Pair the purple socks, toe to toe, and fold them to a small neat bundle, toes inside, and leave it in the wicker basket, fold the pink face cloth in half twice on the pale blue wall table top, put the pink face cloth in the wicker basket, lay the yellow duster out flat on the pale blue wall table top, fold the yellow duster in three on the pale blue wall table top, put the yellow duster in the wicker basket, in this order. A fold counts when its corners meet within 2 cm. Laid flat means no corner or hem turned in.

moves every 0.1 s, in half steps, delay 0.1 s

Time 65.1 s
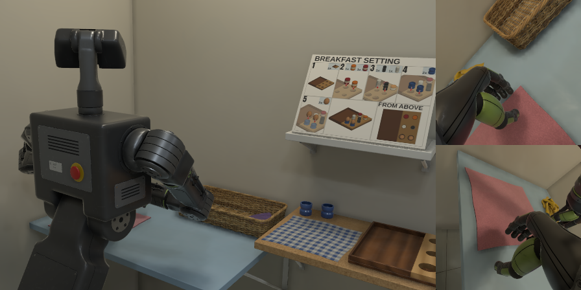C515 R401672611497600506462493592057t515511624i521582626m504583625r487583622l472585609e483627553 L424672657495600494431492428030t515475624i521431625m504431625r487430622l473428609e339614613

R445528534506494503500e441500511 L507528490
R470532518e466498507 L504534493499500501500
R492534503e488492508 L501534496
R503524500e497492506 L500522497
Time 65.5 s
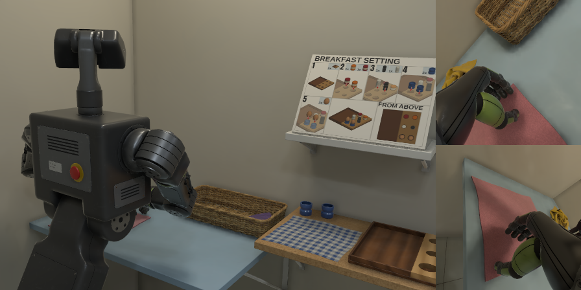C515 R393678616496600508459491591057t515511624i521582626m504583625r487583622l472585609e475626555 L425679656493599492432490428030t515475624i521431625m504431625r487430622l473428609e341617613

hold
hold
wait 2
L501498499
R501502496 L501502499
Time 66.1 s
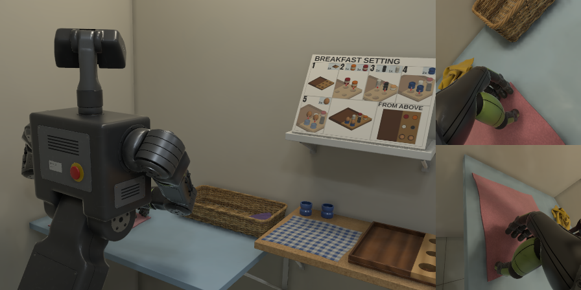C515 R394681616495599509459490591057t515511624i521582626m504583625r487583622l472585609e475625556 L425681656493599492432490428030t515475624i521431625m504431625r487430622l473428609e341618612

R501508496503500500500 L501506499
R501510499 L500508497
R500508497 L500506497
R500504497 L500504497
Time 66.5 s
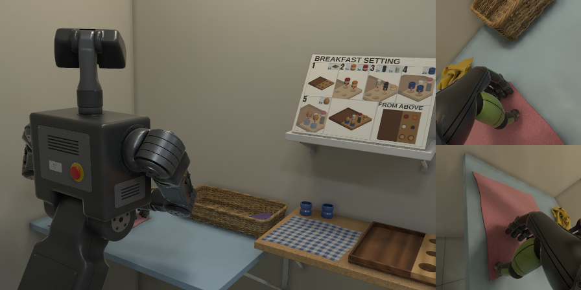C515 R394682616495599510459489591057t515511624i521582626m504583625r487583622l472585609e475626555 L425683656493599492432490428030t515475624i521431625m504431625r487430622l473428609e342618612

R500502497 L500504497500498503500
R501502499
R501502499
Rt500501500
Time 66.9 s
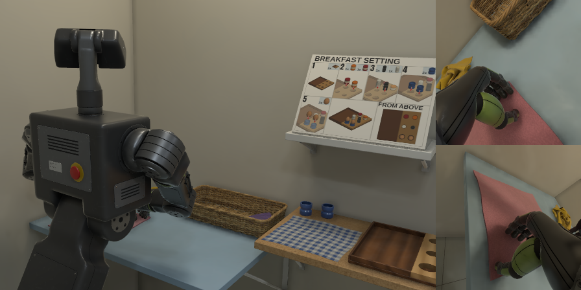C515 R394683616495599510459489591057t515511624i521582626m504583625r487583622l472585609e474626555 L425683656493599493432490427030t515475624i521431625m504431625r487430622l473428609e342619612

hold
Lm500499501
R501502499
L498504496
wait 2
R507500495 L505502494i500499501
R525498488501506499500 L522500485499502501500
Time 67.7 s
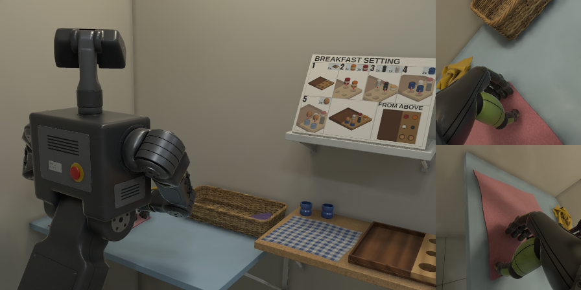C515 R394683616495599510459489591056t515511624i521582626m504583625r487583622l472585609e474626555 L425683656493599493433490427029t515475624i521431625m504431625r487430622l473428609e342619612

R544500478501510499500 L540500474m500498501
R558502469501512501500 L555500464
R566504466501516501500 L562502459499502499500
R569506466500516500500 L563502460m500498500
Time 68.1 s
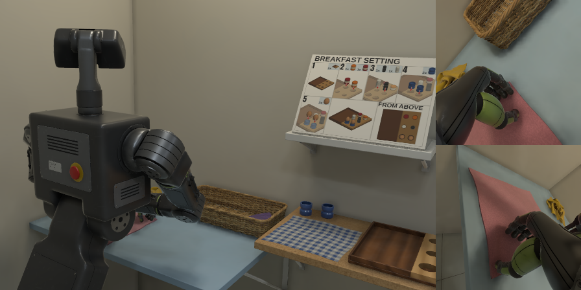C515 R403683611496599511466489593054t515513624i521582626m504583625r487583622l472585609e481629551 L434683650493599493432490427029t515475624i521432626m504431626r487430622l473428609e347622612

R568506464499516499500t500497500 L562504462499502501500
R568508464499516499500 L562504462i501498500
R568508464500516500500t499495501 L562504462
R571508464500514500500t498494501 L565504462i501497500
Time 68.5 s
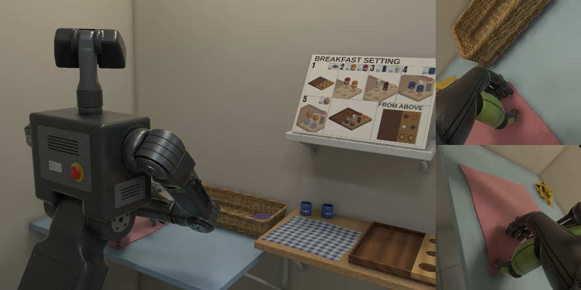C515 R417684604497599511478489597053t517515624i521582626m504583625r487583622l472585609e492633543 L448683643493599492431490428029t515475624i521432625m504430625r487430622l473428609e358627612

R571508464501514499500t497493501 L565504462500502500500
R569510463500516497500t496493500 L563504460
R569510463499516499500t496493500 L560504460499502501500i500497501m500499501
R572510463500516500500 L562504462
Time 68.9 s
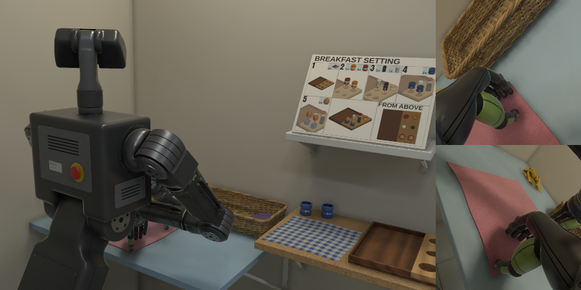C515 R431683596498599511488489599054t517514625i521582626m504583625r487583622l472585609e503635534 L461683635493600493431490429030t515475624i521431625m504430625r487430622l473428609e369632610

R572510463501516499500t496493500 L562504462
R570508461500514497500t495493500 L563504460
R570508461500514497500 L563504460
R570508461501516499500t495493499 L563504460499502501500
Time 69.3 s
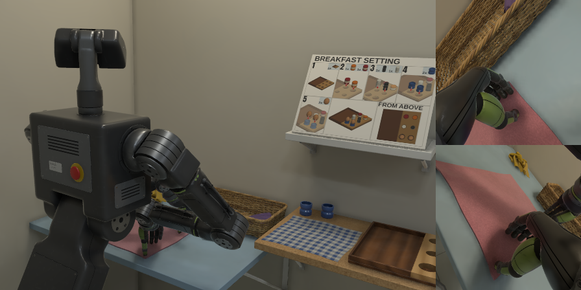C515 R445683589499599510500490599056t515511625i521582626m504583625r487583622l472585609e512635523 L475683627493599492430490429029t515475624i521431625m504431625r487430622l473428609e382634607

R568508462501516499500 L562504462i500497500
R568508462501516499500t497496499 L562504462
R564506466500514500500 L556504465
R551506471500510500500 L544504472i500496501
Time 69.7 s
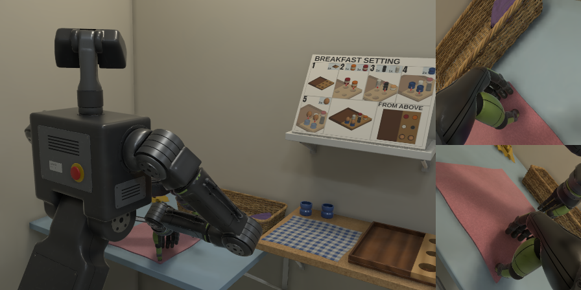C515 R459683581501599511511489599059t513509624i521582626m504583625r487583622l472585609e519633511 L488683619493599492430489430029t515475624i521431625m504431625r487430622l473428609e395635603

R534506480501508499500t499498500 L529504480500502500500
Rt499499500 L512504490i501497501
R504506496 Lm501498501
Rt499499501 Lm501497501
